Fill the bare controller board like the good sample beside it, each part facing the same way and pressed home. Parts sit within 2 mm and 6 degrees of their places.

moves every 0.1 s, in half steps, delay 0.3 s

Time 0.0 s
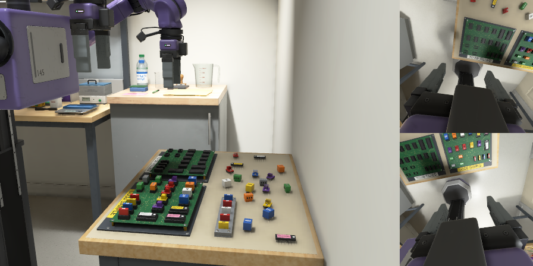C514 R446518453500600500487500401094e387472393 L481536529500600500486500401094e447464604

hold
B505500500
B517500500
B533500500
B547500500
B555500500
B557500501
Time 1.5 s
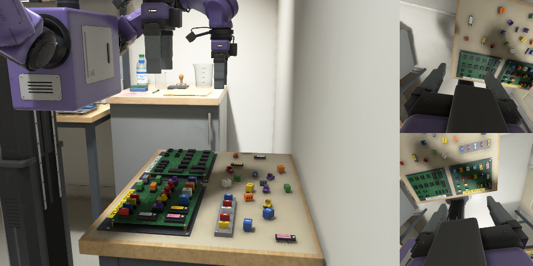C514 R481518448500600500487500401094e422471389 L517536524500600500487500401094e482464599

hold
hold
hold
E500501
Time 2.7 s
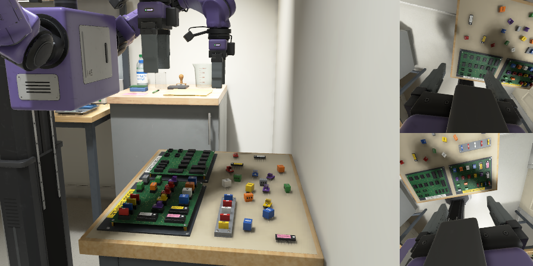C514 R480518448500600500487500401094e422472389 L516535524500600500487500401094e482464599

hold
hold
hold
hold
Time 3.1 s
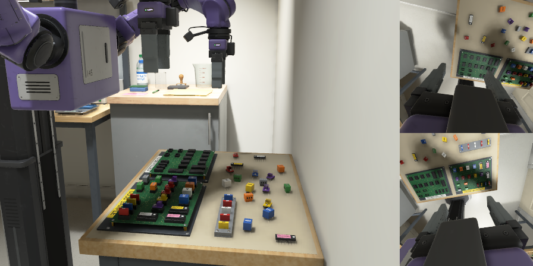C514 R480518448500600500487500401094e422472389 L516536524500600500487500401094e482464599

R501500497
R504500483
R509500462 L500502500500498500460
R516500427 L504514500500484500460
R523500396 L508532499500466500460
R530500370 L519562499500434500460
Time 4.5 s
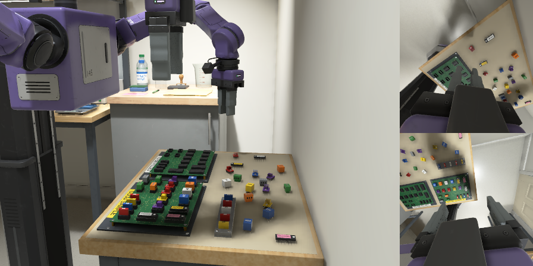C514 R491518405500600501487501401094e413487382 L524562524500600500575501434024e490478594

R535498346 L517558500499436498500
R536498346e553484513 L511532500499464498500
R534500349
R532500358
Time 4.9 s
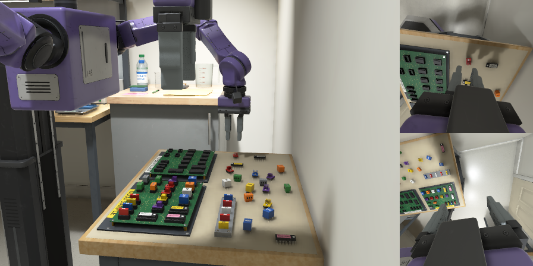C514 R497518382500600501487501401094e416486383 L528578524500600500599500486024e494486590

R530500374
R524498402
R520498432
R513498463
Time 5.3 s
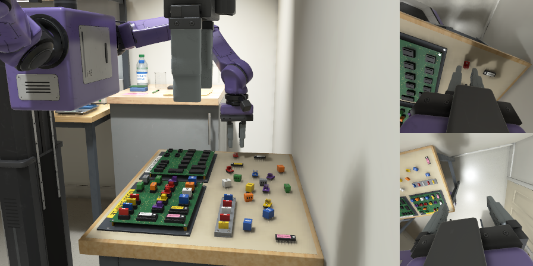C514 R503518357500600501487501401094e427482386 L530582524500600500600500502024e494488590

hold
hold
hold
hold
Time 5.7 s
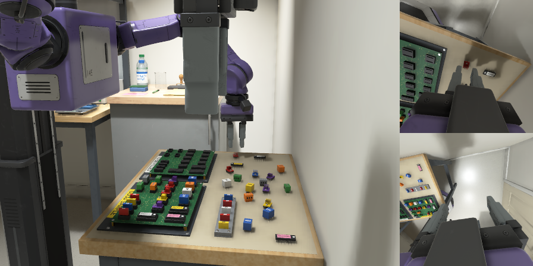C514 R506518343500600501487501401094e440481391 L530582524501600500600499502024e494488590

hold
L500518500
L499534498498498501500
L497540499
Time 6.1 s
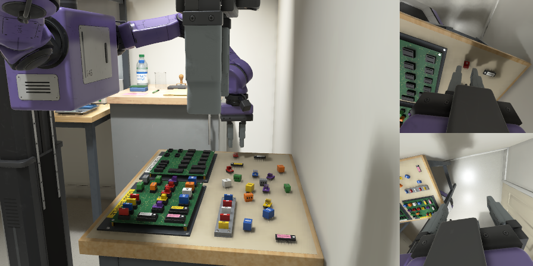C514 R506518342500600500487500401094e441481392 L530582524501600500600499502024e494488590

L500532500
L500518500500500500500
L500510500500500500476
hold
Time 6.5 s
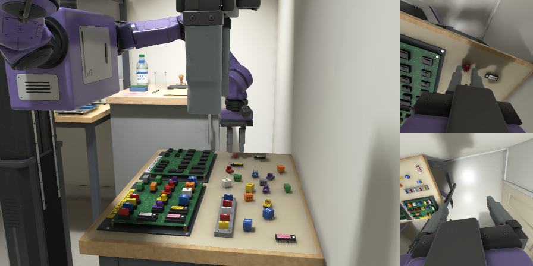C514 R506518342500600500487500401094e441481392 L530588524500600499600500503024e495491589

hold
hold
L500496500
L500470500
L498440501500498500500
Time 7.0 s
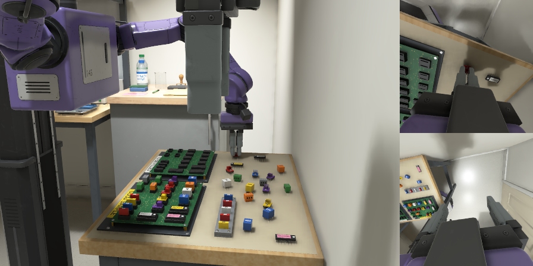C514 R506518342500600500487500401094e441481392 L530589524500600500600500503008e495492588

L488426496500488500500
L473432491500472500500
L451456481501446502500
L433478473501424502500
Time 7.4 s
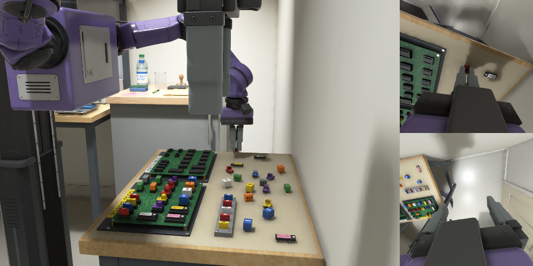C514 R507518342500600500487500401094e441481392 L530583524500600499600500504008e495490589

L415494465501406502500
L405500462500396500500
L400500460500390500500
L400500460500388500500e502492478
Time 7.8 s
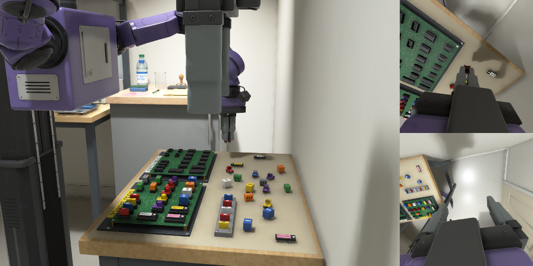C514 R506518342500600500487500401094e441481392 L519576520500600500591500541008e493484591

L406500464500394500500e503494475
L418502468500406500500e504498477
L437508476499428503500e504506479
L455518484499448503500e505512481
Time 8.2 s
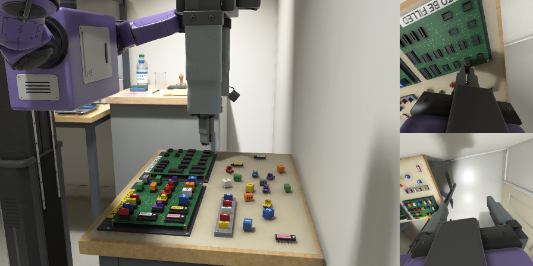C514 R506518342500600500487500401094e441481392 L505576514501600500555500583008e493483588

L475530491498470501500e507518484
L488536496500486500500e507522486
L496530500
hold
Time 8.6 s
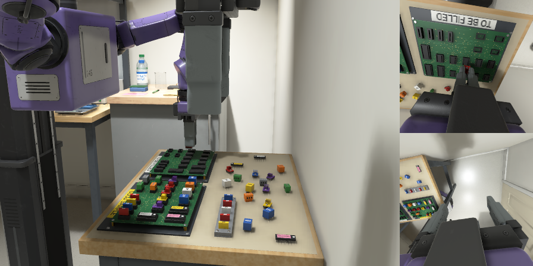C514 R506518342500600500487500401094e441481392 L494578509500600500515500599008e494484584

hold
hold
hold
L503502501
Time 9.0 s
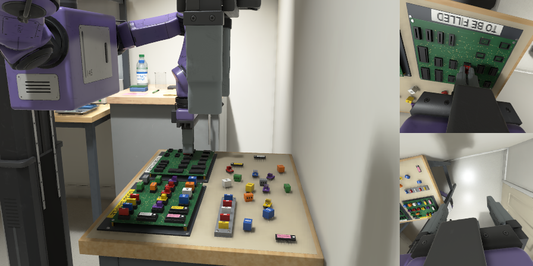C514 R506518342500600500487500401094e441481392 L493582509500600500514500599008e495486583

L504504500
L504508500
L502508499
L499508498
L499506498
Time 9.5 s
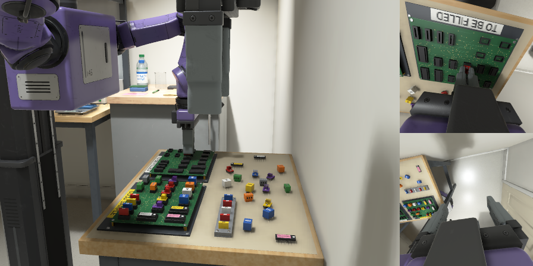C514 R506518342500600500487500401094e441481392 L494583509500600500514500599008e495487583

L500506500
L501508504
L501514504
L501522502
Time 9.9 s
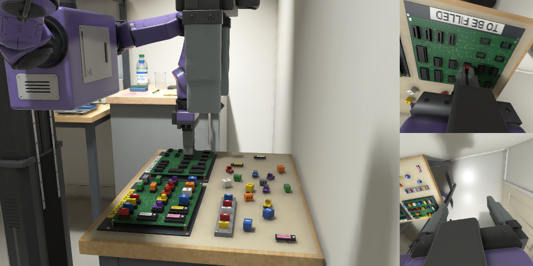C514 R506518343500600500487500401094e441481392 L494583509500600500514500599008e495487582

L500530500
L500536500
hold
L500534500
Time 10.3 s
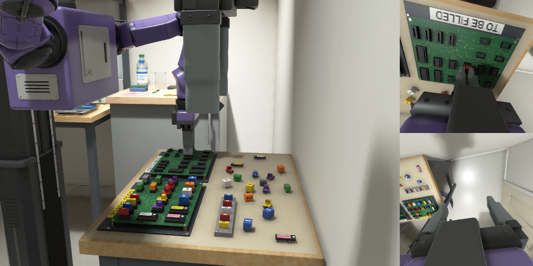C514 R506517343501600500487500401094e441481392 L494583509501600500514500599008e495487582

L506500498501500502500
hold
hold
L506500498499500498500
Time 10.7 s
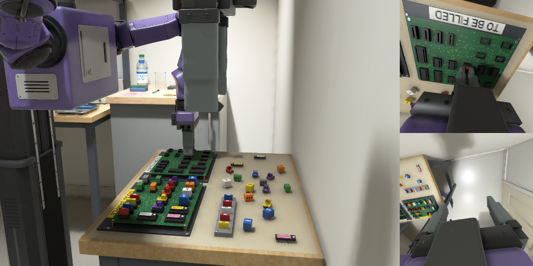C514 R506518343501600500487500401094e441481392 L494584509501600500514500599008e495488582

hold
L504500499
hold
L502500499499500498500
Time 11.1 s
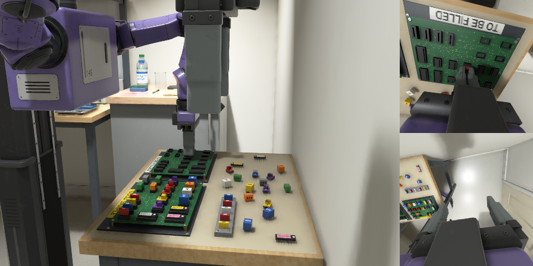C514 R506517343500600500487500401094e441481392 L494584509500600500514500599008e495488582

hold
hold
hold
L503496501
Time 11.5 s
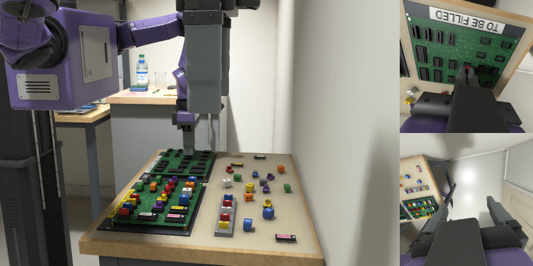C514 R506518342500600500487500401094e441481392 L494584509501600500514500599008e495487582

L503492501
hold
hold
hold
hold
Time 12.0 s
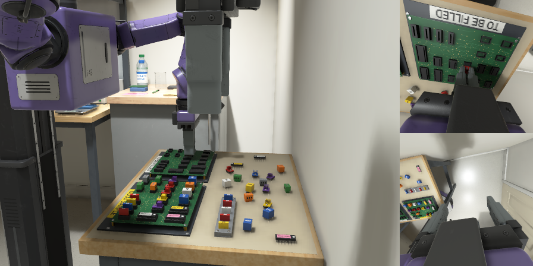C514 R506518342500600500487500401094e441481392 L495583509501600500514500599008e495487583

L498500501
L496502501499500503500
L496504501
L497508499
L499508498
L499508498
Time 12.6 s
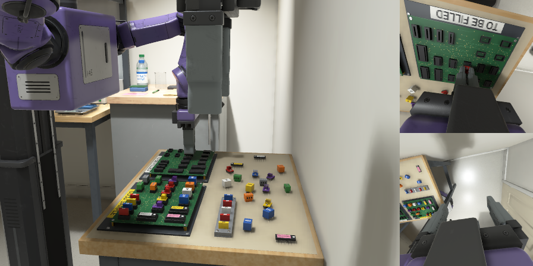C514 R506518342500600500487500401094e441481392 L494583509501600500514500599008e495487583

L500504500
L500504504
L500506504
L501506502
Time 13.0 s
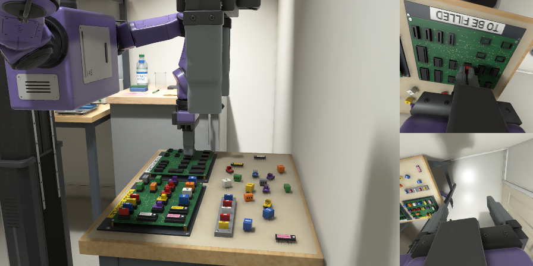C514 R506518343500600500487500401094e441481392 L494584509500600499514501599008e495488582

L500506500
hold
hold
L500508500
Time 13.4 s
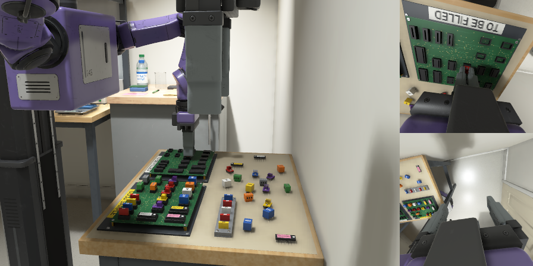C514 R506518342500600500487500401094e441481392 L494584509500600499514501599008e495488583

L500516500
L500522500
L500528500
L500530500
L500526500
L500510500
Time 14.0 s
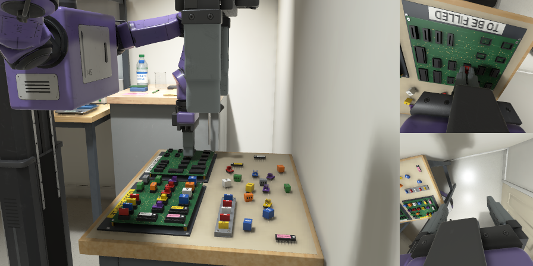C514 R506517343500600500487500401094e441481392 L494584509500600499514501599008e496488582

L500496500
L500492500
hold
L500492500500500500500
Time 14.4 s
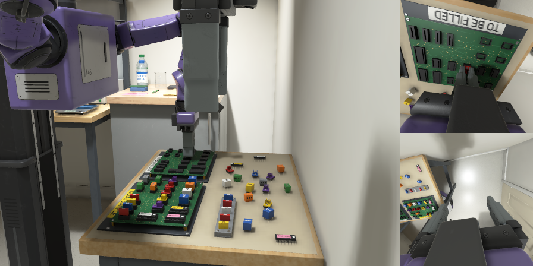C514 R506518343500600500487500401094e441481392 L494585509501600499514501599008e496488583

hold
hold
hold
L500492500500500500510
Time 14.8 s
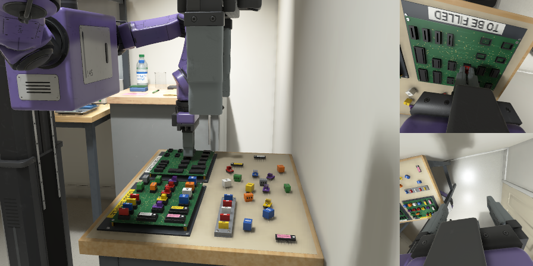C514 R506518342500600500487500401094e441481392 L494585509500600499514500599008e496488583

hold
hold
hold
L500494500
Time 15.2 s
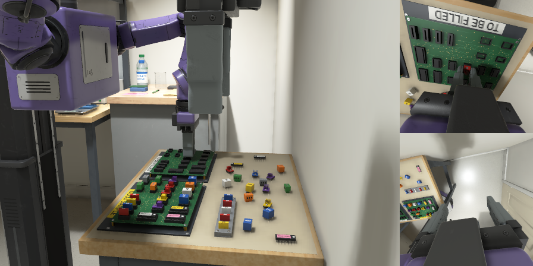C514 R506518342500600500487500401094e441481392 L494584509500600500514500599018e495487583

L500478500
L508470499
L522472496500502500500
L545484493500504500510
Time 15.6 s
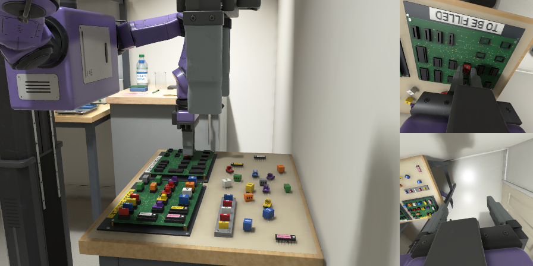C514 R506518342500600500487500401094e441481392 L494583509500600500514500599018e495487583

L573492488500504500500
L597498485500506500500
L616500482500506500500
L617502481500508500500
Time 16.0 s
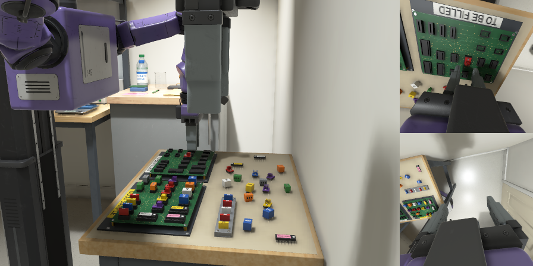C514 R506518342500600500487500401094e441481392 L500579508500600500515500599028e495486583

L611502482499508498500
L591512485
L569528490499504498500
L543534494
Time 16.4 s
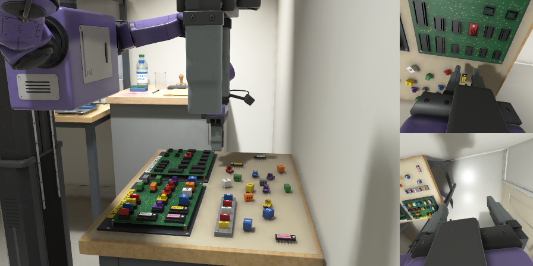C514 R506518342500600500487500401094e441481392 L517579506500600500519500598028e496488580

L523526497
hold
hold
hold
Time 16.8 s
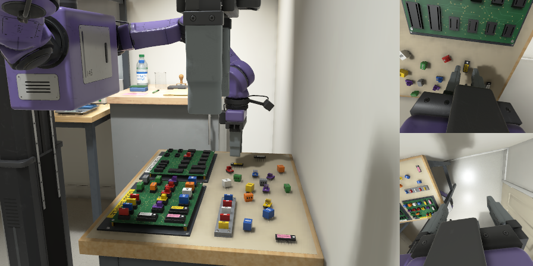C514 R506518342500600500487500401094e441481392 L529583504500600500521500598028e497494574

L498516501
L498530501
L498538501
L500532500
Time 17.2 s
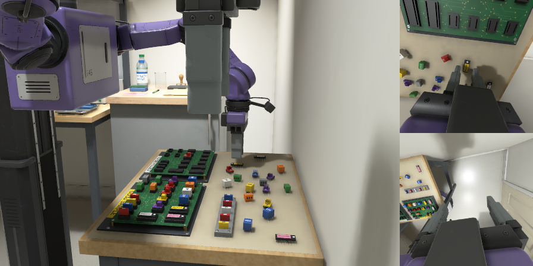C514 R506518342500600500487500401094e441481392 L529584504500600500521500598028e497494574

L500522500
L497512499500502500471
hold
L500500500
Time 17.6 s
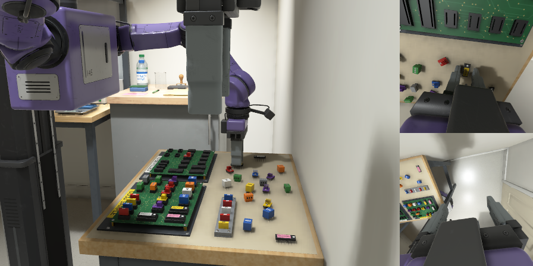C514 R506518342500600500487500401094e441481392 L529589504500600500521500598028e497497573

hold
L500494500
L500468500
L500442500500502500500
L495432498500514500500
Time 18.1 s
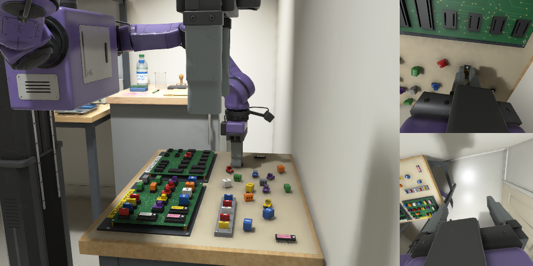C514 R506518342500600500487500401094e441481392 L529590504500600500522500598012e497498572

L488442496500530500500
L479462491500560500500
L473476487500584500500
L467488483503606501500
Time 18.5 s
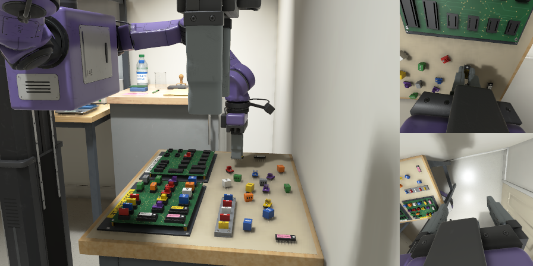C514 R506518342500600500487500401094e441481392 L529583504501600499524500597012e497494574

L463492482502618499500
L460496481500624500500
L458498482500626500500
L460500481500626500500
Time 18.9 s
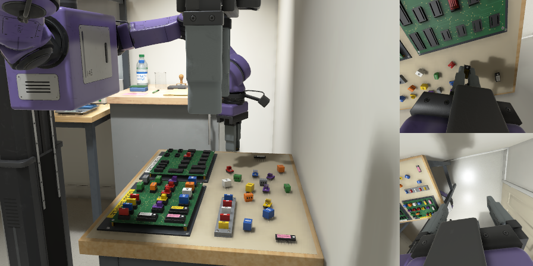C514 R506518342500600500487500401094e441481392 L524578501500600500568500573012e496489573

L460500481500628500500
L460500481500628500500
L460500481500628500500
L460500481500626500500
